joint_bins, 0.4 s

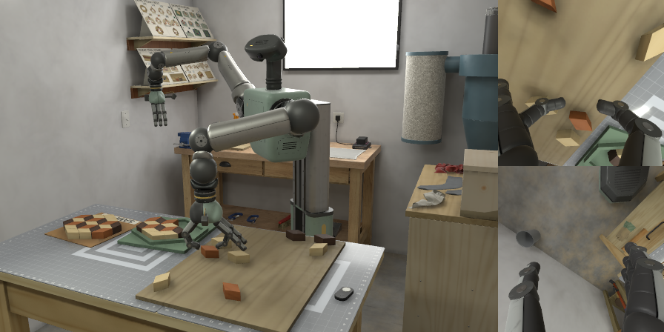R joints -11 137 2 93 -74 45 15, 445 -532 1273, 0 0 -100, 0 100 0, 126, tips 0 -75 145, 23 74 147, 0 74 147, -23 74 147. L joints 122 71 -133 93 -78 10 -91, 473 515 1039, -1 0 -100, 94 -35 -1, 43, tips 0 31 129, 23 -102 129, 0 -29 131, -23 -102 130. Torso joints 836. Base. Camera 749 1695 1570, -32 -92 -23, -94 33 -2

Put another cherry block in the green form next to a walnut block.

128 128 128 128 128 128 128 255 128 128 128 128 128 128 128 128 128 128 128 128 123 137 125 75 126 134 91 87 128 128 128 128 128 128 128 128 128 128 128 128 128 128 128 128
